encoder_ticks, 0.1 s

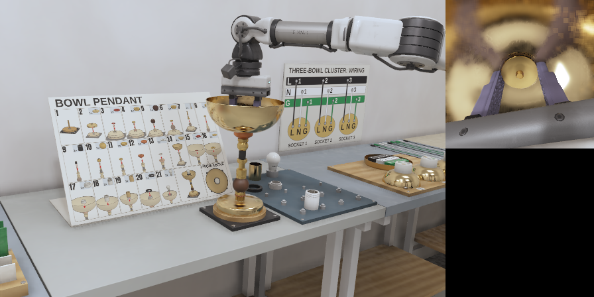R joints -88 103 95 65 75 91 -103, 603 524 228, 0 -1 -100, 80 60 0, 45. Torso joints 650. Base. Camera -249 1183 425, 80 -56 -23, -57 -82 4
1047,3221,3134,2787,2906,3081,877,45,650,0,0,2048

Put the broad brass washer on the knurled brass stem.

1047,3220,3134,2786,2906,3082,877,60,650,0,0,2048
